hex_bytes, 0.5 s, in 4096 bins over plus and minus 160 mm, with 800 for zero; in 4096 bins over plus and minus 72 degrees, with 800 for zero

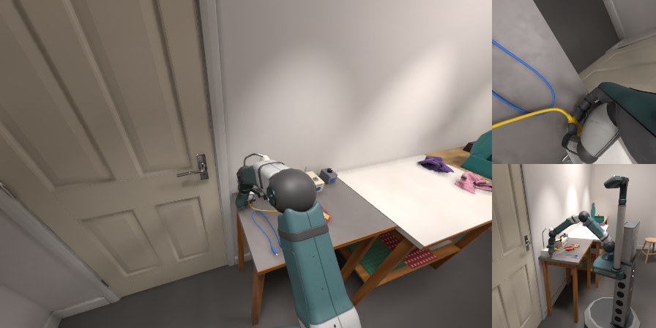R 22 642 607, 48 76 44, -75 61 -23, 1, tips 17 35 106, 18 57 108, 7 45 63. Base. Camera 664, 0 54 84, 100 0 0

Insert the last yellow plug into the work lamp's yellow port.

7A57EB81C800800800FFF8058447BD8127C07B9800800800800800800
